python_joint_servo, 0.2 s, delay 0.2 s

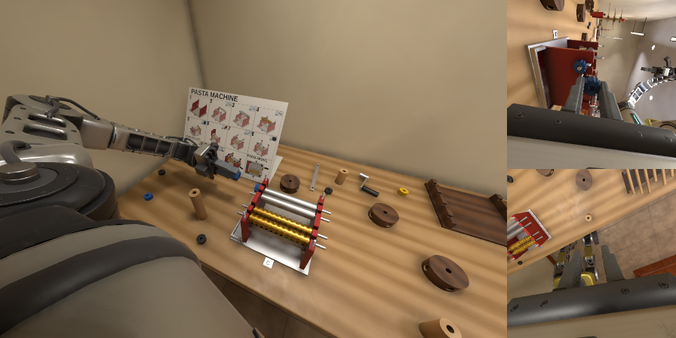R joints 143 46 -105 97 -50 109 -126, 359 -215 1266, 0 0 -100, 0 -100 0, 31. L joints 70 87 -110 88 5 74 -48, 351 333 967, 24 -96 -12, -12 -15 98, 23. Torso joints 441. Base. Head 40 42. Camera 104 54 1320, 57 48 -67, 64 -77 0
right.servo_j([2.495, 0.798, -1.825, 1.697, -0.881, 1.903, -2.205])
right.gripper.move(0.031)
left.servo_j([1.229, 1.521, -1.924, 1.541, 0.087, 1.290, -0.843])
left.gripper.move(0.023)
torso.move(0.441)
base.move(0.000, 0.000, 0.000)
head.move(0.695, 0.734)

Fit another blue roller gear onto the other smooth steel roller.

right.servo_j([2.494, 0.799, -1.826, 1.701, -0.882, 1.900, -2.204])
left.servo_j([1.198, 1.426, -2.096, 1.552, 0.284, 1.302, -0.943])
left.gripper.move(0.000)
torso.move(0.442)
